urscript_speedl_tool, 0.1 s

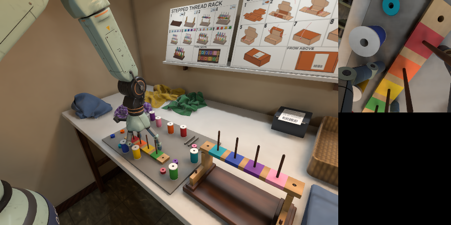R -147 423 545, -2 100 -3, 69 4 72, 103, tips 0 -26 146, 66 39 147, -66 39 147. Base. Camera 1228, -4 46 89, 100 8 0

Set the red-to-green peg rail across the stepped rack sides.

speedl(in_tool([0.000, 0.000, 0.000, 0.00, 0.00, 0.00]), a=5)
rq_move(73)
set_thumb([0.000, 0.011, -0.003])
set_index([0.000, 0.000, 0.000])
set_middle([0.000, 0.000, 0.000])
set_base([0.000, 0.000, 0.00])
